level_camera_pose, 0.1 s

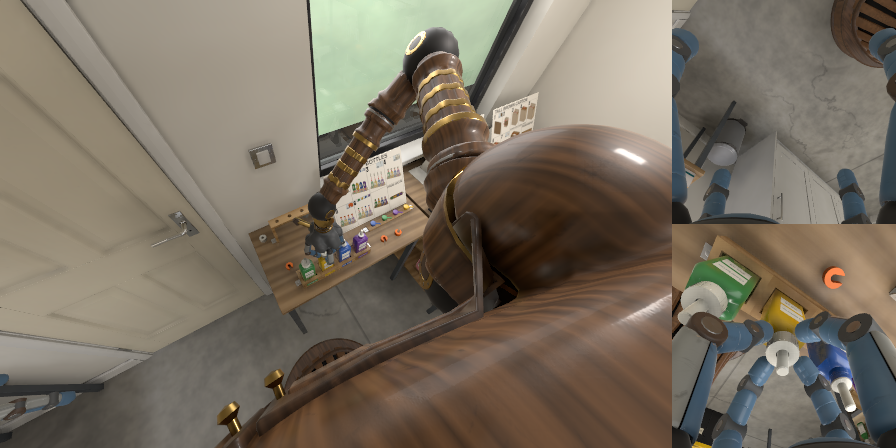R -39 785 410, 0 100 0, 94 0 34, 37, tips 0 -29 179, 29 0 179, 0 28 179, -29 0 178. L -610 544 -93, 0 100 0, 82 0 57, 195, tips 0 110 179, 110 0 179, 0 -110 179, -110 0 179. Base. Head -35 55. Camera 1738, 0 82 57, 100 0 0
R490696352500600500594500534037t500500500i500500500m500500500r500500500 L347636227500600500582500557195t500500500i500500500m500500500r500500500 B500500500 E500500

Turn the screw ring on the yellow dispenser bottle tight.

R490696353500600500594500534037
